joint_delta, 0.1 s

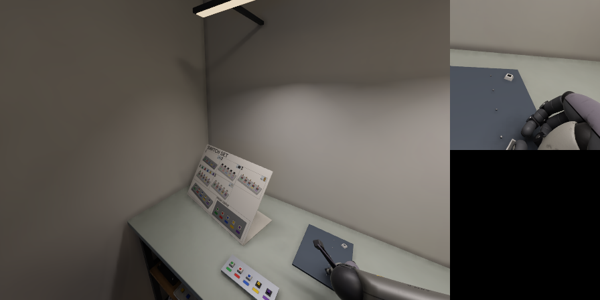R joints 139 60 19 120 -137 -63 159, 515 -312 20, 53 15 -84, 26 -96 0, 1, tips 15 29 88, 16 49 88, 5 37 61, -8 34 54. Torso joints 710. Base. Camera 143 5 562, 93 7 -36, 7 -100 0

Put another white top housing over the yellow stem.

R485498501498487503513510t500493502i499507503m499500501r500500502 B500500500
